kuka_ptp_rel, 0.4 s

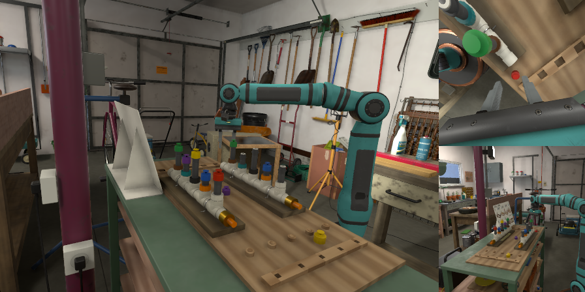R joints 41 -4 97 0 87 81, 478 -364 131, 0 1 -100, 85 -53 0, 43. Camera 1126 525 376, -55 -80 -22, -83 55 6

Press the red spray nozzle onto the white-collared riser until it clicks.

PTP_REL {A1 1.67, A2 0.74, A3 3.88, A4 0.24, A5 -4.97, A6 4.79}
